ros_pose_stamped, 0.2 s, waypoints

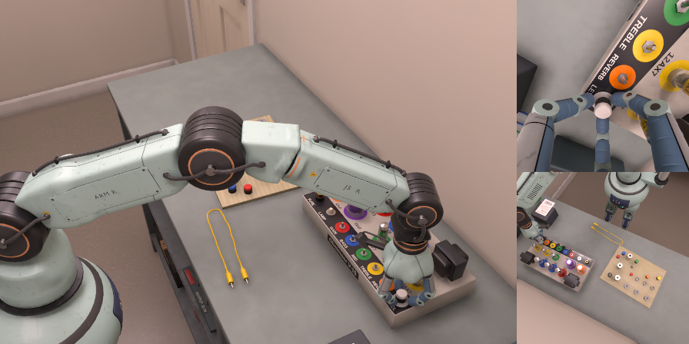R 591 -326 69, 2 -3 -100, 100 2 2, 26, tips 0 -21 146, 19 10 146, -18 10 146. Base. Camera 84 -777 951, 32 68 -66, 89 -46 -4
pose: {position: {x: 0.5906, y: -0.3257, z: 0.0692}, orientation: {x: 0.699, y: 0.715, z: -0.007, w: 0.018}}
gripper: {position: 0.0258}
thumb: {thumb_x: 0.0000, thumb_y: -0.0211, thumb_z: 0.1457}
index: {index_x: 0.0189, index_y: 0.0096, index_z: 0.1458}
middle: {middle_x: -0.0178, middle_y: 0.0100, middle_z: 0.1456}
base: {forward: 0.0000, left: 0.0000, turn_left: 0.000}

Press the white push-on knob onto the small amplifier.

pose: {position: {x: 0.5911, y: -0.3267, z: 0.0929}, orientation: {x: 0.699, y: 0.715, z: -0.007, w: 0.018}}
gripper: {position: 0.0296}
thumb: {thumb_x: 0.0000, thumb_y: -0.0227, thumb_z: 0.1462}
index: {index_x: 0.0198, index_y: 0.0115, index_z: 0.1469}
middle: {middle_x: -0.0202, middle_y: 0.0113, middle_z: 0.1466}
base: {forward: -0.0003, left: 0.0002, turn_left: 0.000}
